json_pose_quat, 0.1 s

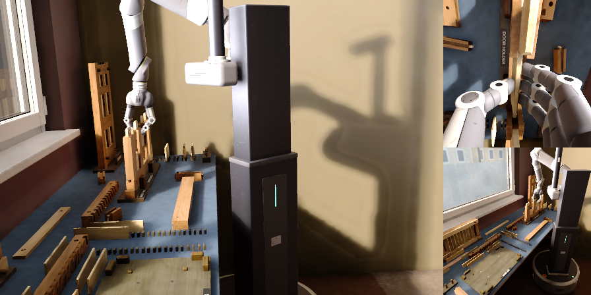R 434 250 221, 0 9 -100, 52 85 7, 4, tips 0 -15 176, 30 13 178, 0 12 178, -30 11 178. Base. Camera -1325 981 529, 82 -53 -21, -55 -83 -4
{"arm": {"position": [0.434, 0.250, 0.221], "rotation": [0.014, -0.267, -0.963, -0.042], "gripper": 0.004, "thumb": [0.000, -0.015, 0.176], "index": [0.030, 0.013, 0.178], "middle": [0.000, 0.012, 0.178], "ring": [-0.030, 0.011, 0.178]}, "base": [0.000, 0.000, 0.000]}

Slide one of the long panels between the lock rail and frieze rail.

{"arm": {"position": [0.433, 0.251, 0.192], "rotation": [0.012, -0.267, -0.963, -0.044], "gripper": 0.000, "thumb": [0.000, -0.003, 0.171], "index": [0.030, 0.008, 0.176], "middle": [0.000, 0.006, 0.175], "ring": [-0.030, 0.004, 0.176]}}
